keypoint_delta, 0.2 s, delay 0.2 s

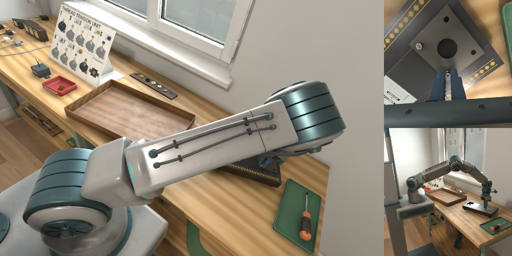R 400 590 461, 0 100 0, 64 0 -77, 8. Base. Camera 662, 13 69 71, 98 -18 0

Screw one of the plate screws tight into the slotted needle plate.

R500493500505500493495500505 B500500500
